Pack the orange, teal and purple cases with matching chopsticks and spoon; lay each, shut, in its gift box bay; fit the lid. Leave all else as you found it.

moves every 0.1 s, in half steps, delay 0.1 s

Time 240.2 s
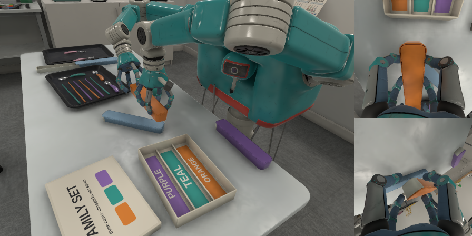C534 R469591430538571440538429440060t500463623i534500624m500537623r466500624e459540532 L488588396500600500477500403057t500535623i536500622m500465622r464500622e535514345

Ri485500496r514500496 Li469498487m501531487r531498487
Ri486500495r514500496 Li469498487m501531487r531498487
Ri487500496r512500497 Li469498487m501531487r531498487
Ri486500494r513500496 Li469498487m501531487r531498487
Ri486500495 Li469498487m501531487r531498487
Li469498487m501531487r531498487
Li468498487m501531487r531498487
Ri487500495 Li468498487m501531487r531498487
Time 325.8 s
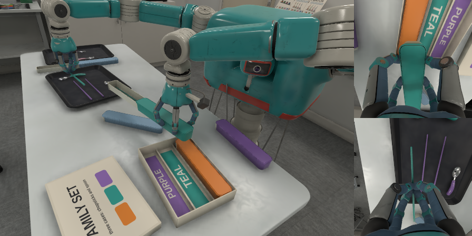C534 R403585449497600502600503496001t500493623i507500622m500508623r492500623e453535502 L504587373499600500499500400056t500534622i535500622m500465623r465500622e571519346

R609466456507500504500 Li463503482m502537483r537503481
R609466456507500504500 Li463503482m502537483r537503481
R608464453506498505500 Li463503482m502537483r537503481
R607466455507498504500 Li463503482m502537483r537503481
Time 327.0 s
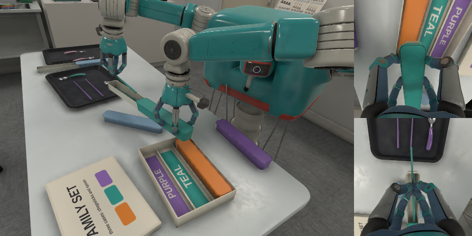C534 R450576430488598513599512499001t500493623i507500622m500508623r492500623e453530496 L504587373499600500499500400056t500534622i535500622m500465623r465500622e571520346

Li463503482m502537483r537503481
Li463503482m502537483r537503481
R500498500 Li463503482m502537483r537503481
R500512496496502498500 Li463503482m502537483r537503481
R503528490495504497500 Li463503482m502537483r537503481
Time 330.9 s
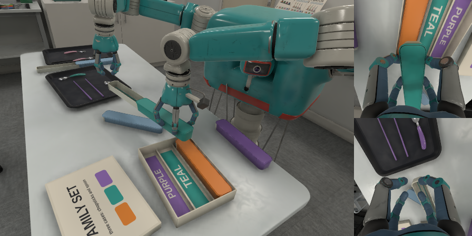C534 R441577436492599508588511454034t500476623i524500623m500524623r476500623e453530502 L504587373499600500499500400056t500534622i535500622m500465623r465500622e571520346

R407520596491562500500 Li463503482m503537483r537503481
R409520597494562499500 Li463503482m503537483r537502481
R409518597493562501500 Li463503482m503537483r537502481
R407518596493562501500 Li463503482m503537483r537502481
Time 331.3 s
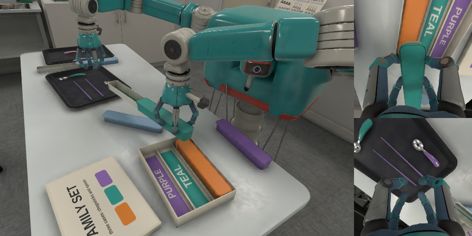C534 R420582457496600505556506418034t500476623i524500623m500524623r476500623e457530517 L504587373499600500499500400056t500534622i535500622m500465623r465500622e571520346

R407520596494562499500 Li463503482m503537483r537502481
R410520595496562498500e501508503 Li463503482m503537483r537502481
R410518593496562498500e495514488 Li463503482m503537483r537502481
R420520584496556500500e486518475 Li463503482m503537483r537502481
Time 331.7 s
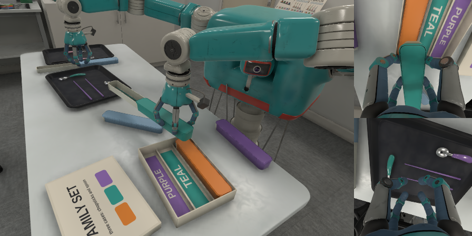C534 R399587477499600502511502401034t500476623i524500623m500524623r476500623e458531521 L504587373499600500499500400056t500534622i535500622m500465623r465500622e571520346

R435526568498544499500 Li463503482m503537483r537502481
R461528540500526500500 Li463503482m503537483r537502481
R486534518500512500500 Li463503482m503537483r537502481
R496524507 Li463502482m503537483r537502481
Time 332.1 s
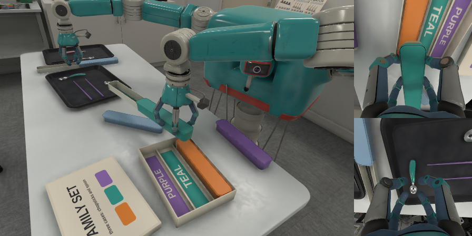C534 R387594489500600500483500401034t500476623i524500623m500524623r476500623e455536515 L504587373499600500499500400056t500534622i535500622m500465623r465500622e571520346

R499508502 Li463502482m503537483r537502481
Li463502482m503537483r537502481
Li463502482m503537483r537502481
Li463502482m503537483r537502481
Li463502482m503537483r537502481
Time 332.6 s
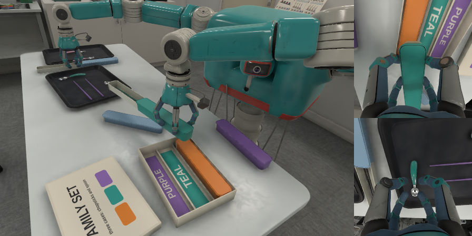C534 R387596490500600500482500402034t500476623i524500623m500524623r476500623e455538514 L504587373499600500499500400056t500534622i535500622m500465623r465500622e571520346

R502500501 Li463502482m503537483r537502481
R504516500500496500500 Li463502482m503537483r537502481
R507532499500490500500 Li463502482m503537483r537502481
R507540499499490502500 Li463502482m503537483r537502481
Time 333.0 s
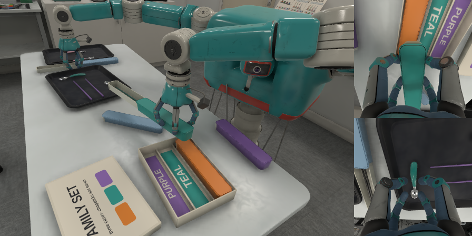C534 R387599490500600500485500401034t500476623i524500623m500524623r476500623e455539515 L505587373499600500499500400056t500534622i535500622m500465623r465500622e571520346

R506538501499492502500 Li463502482m503537483r537502481
R504532502500496500500 Li463502482m503537483r537502481
R502524501 Li463502482m503537483r537502481
R502512501 Li463502482m503537483r537502481
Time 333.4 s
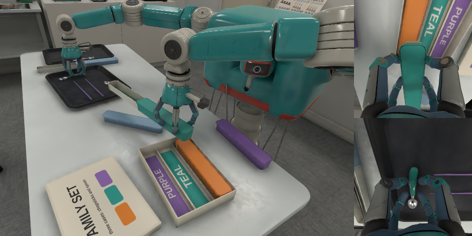C534 R388608490500600500489500401034t500476623i524500623m500524623r476500623e455542516 L504587373499600500499500400056t500534622i535500622m500465623r465500622e571520346

Li463502482m503537483r537502481
Li463502482m503537483r537502481
Li463502482m503537483r537502481
Rt500504500i496500500m500496500r505500500 Li463502482m503537483r537502481
Rt500511500i489500500m500489500r511500500 Li463502482m503537483r537502481
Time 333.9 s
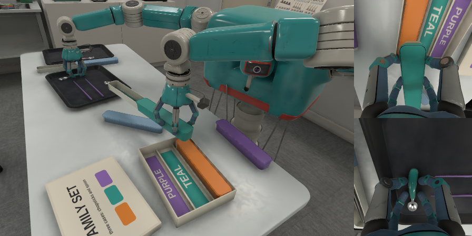C534 R388609489500600500489500401034t500476623i524500623m500524623r476500623e455543515 L504587373499600500499500400056t500534622i535500622m500465623r465500622e571520346

Rt500503499i495500499m500494498r506500498 Li463502482m503537483r537502481
Rt500502500i498500500m500497500r503500500 Li463502482m503537483r537502481
Rt500502499i497500499m500498499r502500499 Li463502482m503537483r537502481
Rt500507498i492500497m500494498r507500498 Li463502482m503537483r537502481
Rt500510496i487500495m500489495r512500495 Li463502482m503537483r537502481
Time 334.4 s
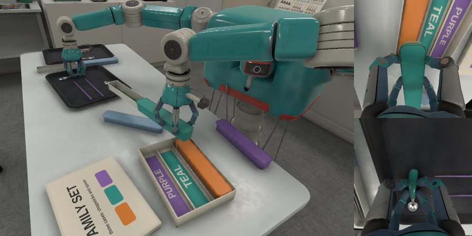C534 R388609489500600500489500401022t500482623i519500623m500517623r483500623e455543515 L504587373499600500499500400056t500534622i535500622m500465623r465500622e571520346

Rt500510495i485500493m500487494r513500494 Li463502482m503537483r537502481
R502496501t500504498i493500497m500495498r505500498 Li463502482m503537483r537502481
R500474500t500503499i493500497m500495498r505500498 Li463502482m503537483r537502481
R500446500t500504499i492500496m500493497r507500497 Li463502482m503537483r537502481
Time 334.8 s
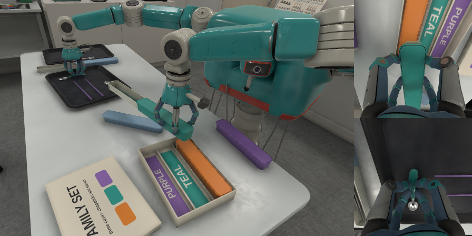C534 R388608489500600500489500401013t500487621i515500622m500513622r487500622e455543516 L504587373499600500499500400056t500534622i535500622m500465623r465500622e571520346

R502424501 Li463502482m503537483r537502481
R504412502t500505497i490500495m500492496r508500495 Lt500474490i463502482m503537483r537502481
R505410498500498500500t500506497i489500495m500491496r509500495 Li463502482m503537483r537502481
R514412491500492500500 Li463502482m503537483r537502481
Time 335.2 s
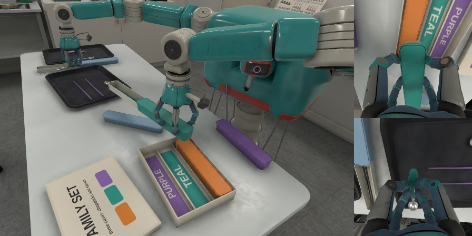C534 R388594489500600500489500401013t500487622i515500622m500513622r487500622e456537517 L504587373499600500499500400056t500534622i535500622m500465623r465500622e571520346

R539430464502474501500e510460516 Li463502482m503537483r537502481
R565450437504454502500 Li463502482m503537483r537502481
R584470418504442502500 Li463502482m503537483r537502481
R592484411504438502500 Li463502482m503537483r537502481
